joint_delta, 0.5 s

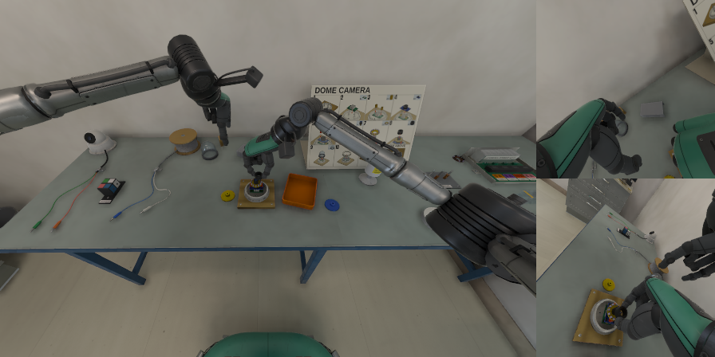R joints 78 25 -61 88 77 -70 -22, 563 27 804, 0 0 -100, 27 96 0, 8, tips 16 31 125, 16 63 126, 7 45 63, -10 43 56, -22 42 51. L joints 109 39 -89 95 61 -75 63, 644 117 890, 0 0 -100, -100 -6 0, 47, tips 15 -4 123, 15 -89 124, 6 -44 74, -10 -40 66, -21 -39 59. Torso joints 142. Base. Head 0 32. Camera 204 1 1175, 67 0 -74, 0 -100 0

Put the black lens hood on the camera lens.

R498489495498490507507492t501512497i501489497m500500500r500499500l500500500 L453474487296485589437499t500500501i500500501m500500500r500500500l499500500 B500500500
